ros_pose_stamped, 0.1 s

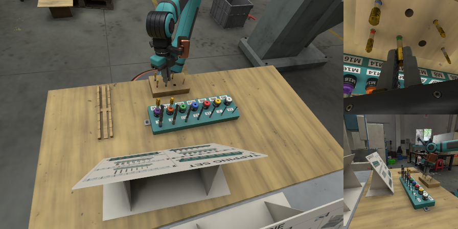R 272 -152 81, 24 9 -97, -34 94 0, 9. Camera 751 -438 627, -46 33 -83, 45 89 11
pose: {position: {x: 0.2717, y: -0.1517, z: 0.0807}, orientation: {x: -0.173, y: 0.976, z: 0.022, w: 0.128}}
gripper: {position: 0.0088}

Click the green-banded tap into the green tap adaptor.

pose: {position: {x: 0.2717, y: -0.1521, z: 0.0902}, orientation: {x: -0.173, y: 0.976, z: 0.022, w: 0.128}}
gripper: {position: 0.0000}
